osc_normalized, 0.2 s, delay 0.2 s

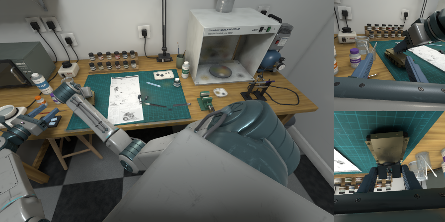R 797 -250 66, 61 -42 -67, 57 82 1, 50. L 793 -86 95, 34 -94 -4, -94 -34 0, 64. Camera 103 -62 583, 41 -53 -75, -79 -61 0

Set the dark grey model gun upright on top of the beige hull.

[0.001, 0.004, -0.009, 0.000, 0.000, 0.000, 0.17, 0.000, 0.000, 0.000, 0.000, 0.000, 0.000, -0.17]
